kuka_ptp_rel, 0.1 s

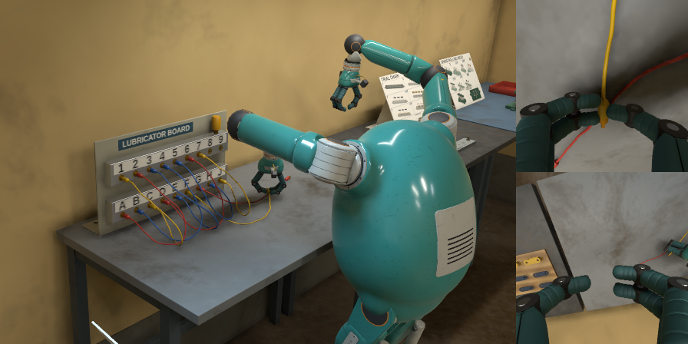R joints 105 77 -63 98 108 -106 -41, 452 -278 303, 5 0 -100, 1 100 0, 24, tips 0 -21 129, 12 20 130, -12 20 130. L joints 102 32 -96 81 94 -63 -56, 523 7 19, 11 -8 -99, 57 82 0, 5, tips 0 13 129, 12 -9 130, -12 -9 130. Torso joints 472. Base. Camera -936 1337 861, 70 -61 -36, -64 -76 5

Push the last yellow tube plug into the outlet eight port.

R: PTP_REL {A1 0.05, A2 -0.07, A3 0.00, A4 -0.14, A5 -0.04, A6 -0.04, A7 -0.06}
R: GRIP(24.2)
L: PTP_REL {A1 1.70, A2 0.61, A3 1.26, A4 -1.64, A5 2.35, A6 -2.89, A7 -1.52}
L: GRIP(0.0)
L: SET_thumb({thumb_x 0.0, thumb_y 1.4, thumb_z 1.9})
L: SET_index({index_x 0.0, index_y -2.0, index_z 1.1})
L: SET_middle({middle_x 0.0, middle_y -1.0, middle_z 2.0})
